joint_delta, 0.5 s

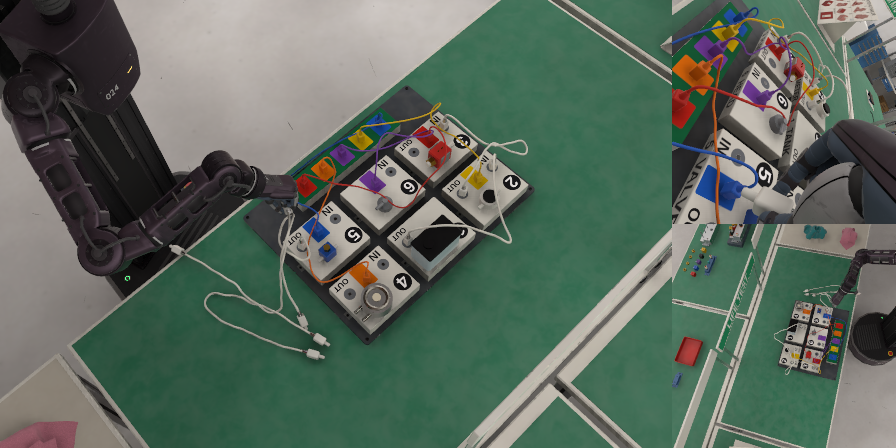R joints 56 35 -62 110 45 -71 7, 520 -44 168, 22 -16 -96, 60 80 0, 4, tips 13 28 104, 13 52 105, 5 38 53, -8 35 47, -18 35 43. Torso joints 736. Base. Camera 990 -572 1486, -25 37 -90, 89 46 -5

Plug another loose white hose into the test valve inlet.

R501321362353123509519496t501512496i502489496m500500500r499500500l500500500 B500500500
